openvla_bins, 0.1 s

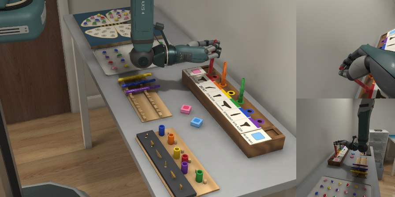R 210 -174 1311, 73 -38 57, 69 42 -59, 5, tips 15 37 124, 20 56 125, 3 57 125. Base. Camera 747, -1 -84 -55

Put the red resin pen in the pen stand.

129 128 128 129 129 126 0 128 128 128 128 128 128 128 128 128 128 128 128
